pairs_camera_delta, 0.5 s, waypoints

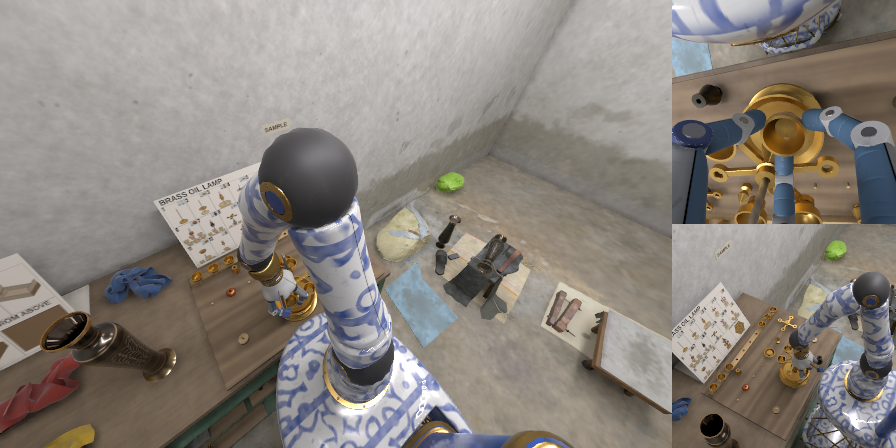R -135 229 681, 16 66 73, -98 4 17, 36, tips 0 -26 146, 23 13 146, -22 13 146. Base. Camera 826, 0 -66 -75

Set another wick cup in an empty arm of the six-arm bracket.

position x=+0 y=+0 z=+0 grip=+10 thumb thumb_x=+0 thumb_y=-5 thumb_z=+0 index index_x=+5 index_y=+3 index_z=+0 middle middle_x=-5 middle_y=+3 middle_z=+0 | base forward=+0 left=+0 turn_left=+0.0
